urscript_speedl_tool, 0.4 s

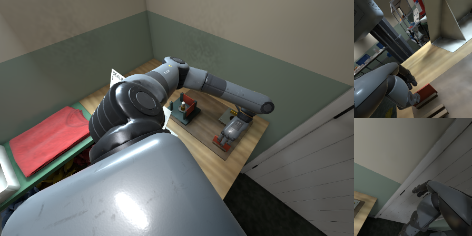R 472 138 212, 0 100 0, 86 0 51, 96, tips 17 -13 122, 29 106 123, 6 107 125, -18 107 121. L 226 604 300, -5 100 -5, 68 7 73, 19, tips 17 -29 123, 25 -64 124, 6 -65 124, -13 -40 66. Base. Head 59 55. Camera 698, 0 82 57, 100 0 0

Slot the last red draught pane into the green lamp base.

speedl(in_tool([0.000, 0.000, 0.000, 0.00, 0.00, 0.00]), a=5) # right
rq_move(0) # right
set_thumb([0.000, 0.000, 0.000]) # right
set_index([0.000, 0.000, 0.000]) # right
set_middle([0.000, 0.000, 0.000]) # right
set_ring([0.000, 0.000, 0.000]) # right
speedl(in_tool([-0.002, 0.005, 0.050, 0.00, 0.00, 0.00]), a=5) # left
rq_move(224) # left
set_thumb([0.000, -0.010, 0.000]) # left
set_index([0.000, 0.008, 0.000]) # left
set_middle([0.000, 0.010, 0.000]) # left
set_ring([0.000, 0.000, 0.000]) # left
set_base([0.000, 0.000, 0.000])
set_head([0.00, 0.00])
